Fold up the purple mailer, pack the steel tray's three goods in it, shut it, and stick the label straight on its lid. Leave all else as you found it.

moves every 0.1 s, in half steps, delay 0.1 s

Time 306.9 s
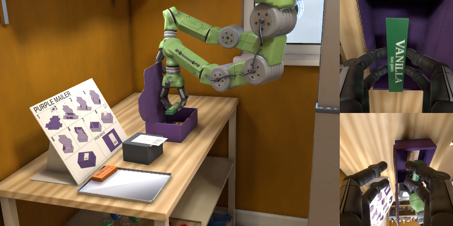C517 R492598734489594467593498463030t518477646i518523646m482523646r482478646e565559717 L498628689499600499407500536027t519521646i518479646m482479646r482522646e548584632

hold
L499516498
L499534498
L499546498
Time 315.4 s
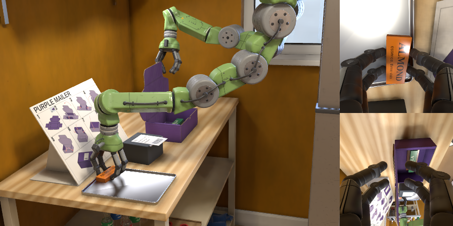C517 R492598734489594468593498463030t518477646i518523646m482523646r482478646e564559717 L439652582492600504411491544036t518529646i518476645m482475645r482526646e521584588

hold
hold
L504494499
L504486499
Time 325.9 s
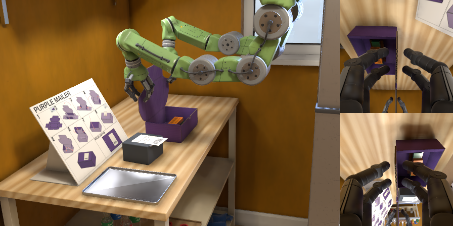C517 R490608730489594467593499464022t518481646i518519647m482518647r482482647e564566715 L465608664512594531406500535019t518517645i518482645m482483645r482517646e526573617

Lt500502501i500499501m500498501r500503501
Lm500498501
L501496498
hold
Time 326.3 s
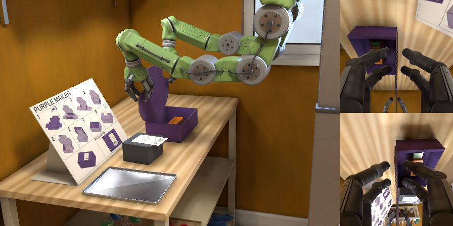C517 R490608730489594467593499464022t518481646i518519647m482519647r482481647e564566715 L465608664512594531406500535021t518519646i518482646m482482646r482518646e526573617

hold
hold
Rt500505500i500495500m500495500r500505500 L504498499t500496500i500504500m500504500r500496500
hold
Rt500505500i500494500m500495500r500505500 Lt500496500i500504500m500505500r500496500
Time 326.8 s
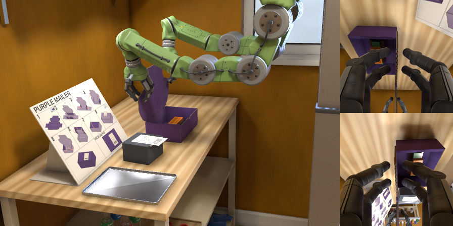C517 R490608730489594467593499464015t518485647i518516647m482516647r482484647e564566715 L465608664512594531406500535016t518516646i518484646m482484646r482516646e526573617

Rt500505500i500494500m500494500r500505500 Lt500496500i500504500m500505500r500496500
Rt500505500i500494500m500495500r500505500 Lt500496500i500504500m500505500r500496500
Rt500505500i500494500m500494500r500505500 Lt500496500i500505500m500505500r500496500
Rt500505500i500494500m500494500r500506500 Lt500496500i500505500m500505500r500495500
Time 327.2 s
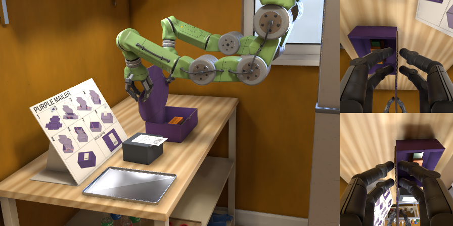C517 R490608730489594467593499464004t518490647i518510647m482511647r482489647e564566715 L465608664512594531406500535008t518512646i518488646m482489646r482513646e526573617

Rt500505500i500495500m500494500r500506500 Lt500496500i500505500m500505500r500495500
Rt500504498i500493497m500494497r500506497 Lt500496500i500505500m500505500r500495500
Rt500512493i500481489m500482489r500518490 Lt500500501i500505500m500501500r500499500
Rt500519488i500470480m500471481r500528482 Lt500493496i500511494m500512494r500488494
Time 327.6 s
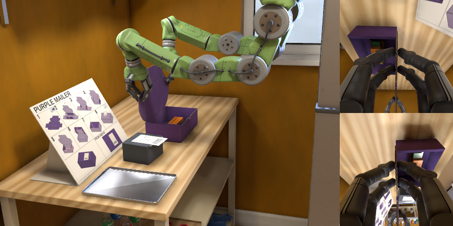C517 R490608730489594467593499464000t518492646i518507647m482507647r482493647e564566715 L465608663512594531406500535001t518509647i518492647m482492647r482509647e526573617

Rt500521488i500469480m500470481r500530481 Lt500484491i500522487m500523486r500477487
R502498499 Lt500478487i500529480m500531480r500469480
Ri500470481m500471482r500529482 Li500528482m500529481r500470482
R509498495501514502500 L507498496501484502500m500529482r500471482
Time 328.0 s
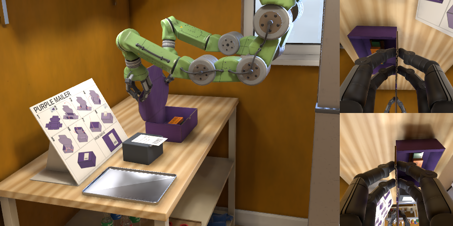C517 R490608730489594467593499464000t518493646i518506646m482506646r482493646e564566715 L465608664512594531406500535000t518507646i518494645m482494646r482507646e526573617

R518498491503540503500 L519498493501458504500t500480489
R527498484503566503500 L531496492503434503500
R532498479501584504500 L538498494503416503500
R528500474499596504500 L538498502502404501500
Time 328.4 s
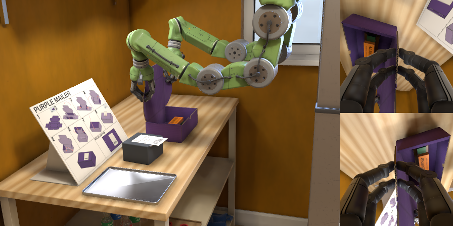C517 R494608728474594478569502428000t518493646i518506646m482507646r482494646e575578709 L470608663494594534400497491000t518507646i518494645m482494646r482507646e537584614

R519500470496604501500 L534500511501396498500
R509500466496604501500 L530500517503396497500
R505502465497600503500 L527502522504400499500
R507502465496592507500 L526502520507408504500
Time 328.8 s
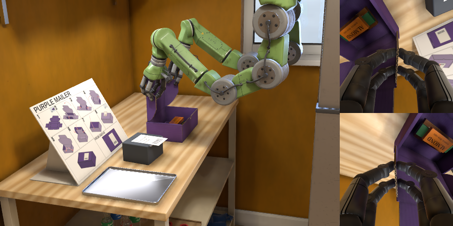C517 R497608722463593502500502400000t518493646i518506646m482507646r482494646e583589699 L476608665472593522434498425000t518507646i518494645m482494646r482507646e547593616

R512504468497578513500 L530504517509422510500
R521512471503556524500 L537510506514444521500
R537520475511530539500 L546520494520470534500
R549532476515512548500 L552532484521488546500
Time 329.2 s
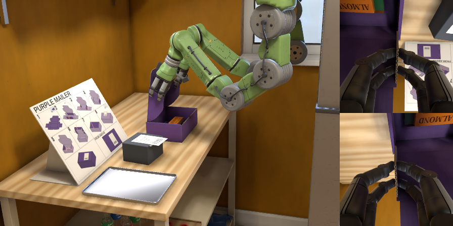C517 R501611716452585521459499409000t518493646i518506646m482507646r482494646e595599691 L482610667450585515471501404000t518507646i518494645m482494646r482507645e560602614

R554542479519504555500 L554542479523496554500
R551550482522500558500 L548550478524500556500
R543554484522498558500 L540556481522502556500
R536556488522498556500 L534558480519502555500
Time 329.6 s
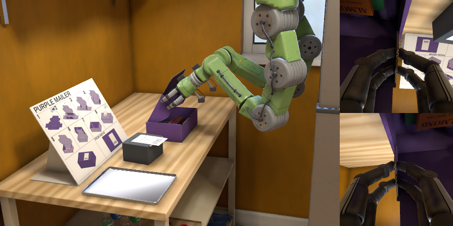C517 R510618713426559532458496409000t518493646i518506646m482507646r482494646e623608687 L491617664423559524472504404000t518507646i518495645m482493646r482506645e579611596

R529554492522496550500 L529558484516504552500t500480488i500527483m500530481r500473483
R523550494522494542500t500521488i500471481r500526483 L522554488513506546500
R514532492513494525500 L515538494507506527500
R505514495
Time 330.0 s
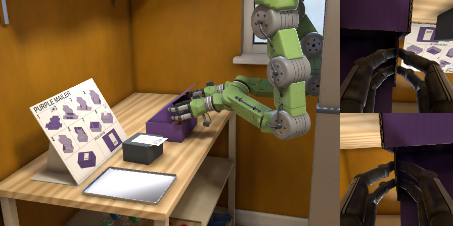C517 R515628711411527536462497407000t518493646i518506646m482507646r482494646e647607686 L497627661409527531468502405000t518507645i518494645m482493646r482506645e591611576

R500502500501500504500
L499504498500500500500
hold
hold
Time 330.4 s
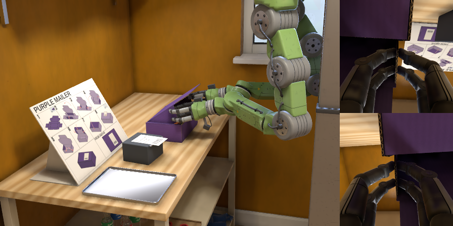C517 R515628711410524535463497407000t518493646i518506646m482506646r482494646e649607686 L497628661409525533467503406000t518507645i518494645m482494646r482506645e592611574

hold
hold
R498500501
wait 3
Rt500511494i500484492m500484492r500515492 Lt500489495i500514493m500516492r500485493
R502498499t500500499i500499500m500499500r500501500 L502502499t500499500i500501500m500501500r500499500
